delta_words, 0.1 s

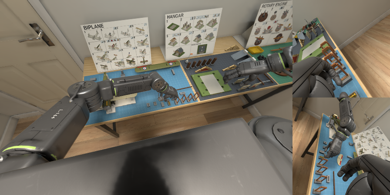R 382 378 274, 0 100 0, -95 0 30, 50, tips 13 8 104, 20 70 105, 5 70 105, -8 34 55, -18 33 50. L 143 574 286, 2 99 -15, -98 -1 -21, 6, tips 14 -26 90, 15 -53 91, 5 -37 62, -8 -33 56, -18 -33 50. Base. Head -12 62. Camera 1423, 0 88 47, 100 0 0

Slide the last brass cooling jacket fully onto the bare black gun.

R right 0 open 1t500500500i500500500m500500500r500500499l500500500 L right 1 down 1 tipaway 0 open 1t500500500i500500500m500500500r500500500l500500500 B500500500
